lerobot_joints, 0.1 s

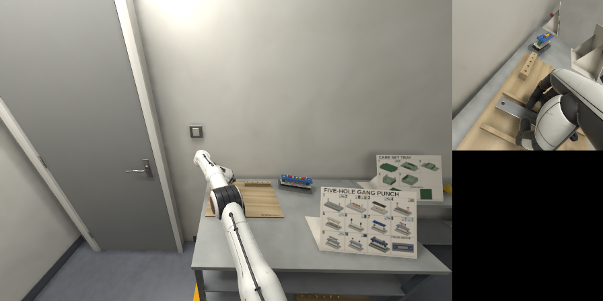R joints -4 65 38 -70 103 89, 828 -88 54, 16 -5 -99, -30 -96 0, 10, tips 25 44 155, 26 86 157, 9 63 92, -14 60 82, -31 58 74. Torso joints 510. Base. Camera 31 132 756, 85 -24 -46, -27 -96 0
{"j1.pos": -4.5, "j2.pos": 65.2, "j3.pos": 37.8, "j4.pos": -69.9, "j5.pos": 102.9, "j6.pos": 88.9, "grip.pos": 7, "thumb_x.pos": 24.6, "thumb_y.pos": 43.8, "thumb_z.pos": 155.5, "index_x.pos": 25.6, "index_y.pos": 86.2, "index_z.pos": 157.3, "middle_x.pos": 9.5, "middle_y.pos": 63.0, "middle_z.pos": 91.9, "ring_x.pos": -14.1, "ring_y.pos": 59.9, "ring_z.pos": 81.9, "little_x.pos": -30.7, "little_y.pos": 58.2, "little_z.pos": 74.0, "t1.pos": 510.2, "forward.pos": 0.0, "left.pos": 0.0, "turn_left.pos": 0.0}

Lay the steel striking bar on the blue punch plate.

{"j1.pos": -4.3, "j2.pos": 63.5, "j3.pos": 38.7, "j4.pos": -70.1, "j5.pos": 102.8, "j6.pos": 87.5, "grip.pos": 0, "thumb_x.pos": 26.6, "thumb_y.pos": 62.8, "thumb_z.pos": 145.5, "index_x.pos": 28.6, "index_y.pos": 68.7, "index_z.pos": 147.8, "middle_x.pos": 9.4, "middle_y.pos": 63.0, "middle_z.pos": 91.9, "ring_x.pos": -14.2, "ring_y.pos": 60.5, "ring_z.pos": 81.4, "little_x.pos": -30.5, "little_y.pos": 57.9, "little_z.pos": 74.0, "t1.pos": 510.4, "forward.pos": 0.0, "left.pos": 0.0, "turn_left.pos": 0.0}
